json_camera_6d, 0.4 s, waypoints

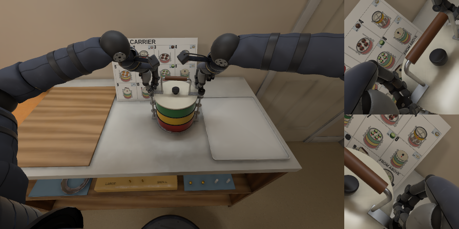R 110 -104 561, -1 67 74, -5 -74 67, 0, tips 22 52 117, 24 61 125, 6 56 123, -10 43 57, -22 42 52. L -82 -106 565, 1 67 74, -46 66 -59, 14, tips 26 -30 123, 23 -59 125, 6 -60 125, -10 -42 58, -22 -41 52. Base. Head 12 48. Camera 1384, 0 -67 -74
{"right": {"position": [0.110, -0.104, 0.561], "rotation": [-0.999, 0.029, -0.036, -0.046, -0.743, 0.667], "gripper": 0.000, "thumb": [0.022, 0.052, 0.117], "index": [0.024, 0.061, 0.125], "middle": [0.006, 0.056, 0.123], "ring": [-0.010, 0.043, 0.057], "little": [-0.022, 0.042, 0.052]}, "left": {"position": [-0.082, -0.106, 0.565], "rotation": [0.888, 0.338, -0.312, -0.460, 0.661, -0.593], "gripper": 0.014, "thumb": [0.026, -0.030, 0.123], "index": [0.023, -0.059, 0.125], "middle": [0.006, -0.060, 0.125], "ring": [-0.010, -0.042, 0.058], "little": [-0.022, -0.041, 0.052]}, "base": [0.000, 0.000, 0.000], "head": [0.210, 0.836]}

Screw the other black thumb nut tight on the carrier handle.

{"right": {"position": [0.116, -0.098, 0.556], "rotation": [-0.847, 0.392, -0.358, -0.531, -0.626, 0.570], "gripper": 0.046, "thumb": [0.012, 0.009, 0.124], "index": [0.024, 0.072, 0.125], "middle": [0.006, 0.072, 0.125], "ring": [-0.010, 0.042, 0.062], "little": [-0.022, 0.039, 0.058]}, "left": {"position": [-0.079, -0.105, 0.563], "rotation": [1.000, 0.018, -0.019, -0.026, 0.743, -0.669], "gripper": 0.037, "thumb": [0.014, -0.020, 0.124], "index": [0.024, -0.072, 0.126], "middle": [0.006, -0.074, 0.125], "ring": [-0.010, -0.041, 0.064], "little": [-0.021, -0.040, 0.057]}, "base": [0.000, 0.000, 0.001], "head": [0.210, 0.836]}
